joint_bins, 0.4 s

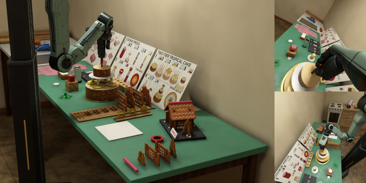R joints -34 -7 136 31 -101 -38, 292 289 256, -2 4 -100, 6 100 4, 5, tips 19 41 148, 31 64 150, 8 66 149, -14 52 68. Torso joints 791. Base. Camera 175 -2182 855, 12 94 -32, 99 -13 0

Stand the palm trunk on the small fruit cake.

128 122 121 127 139 121 0 128 128 128 128 128 128 128 128 128 128 128 128 128 128 128 128
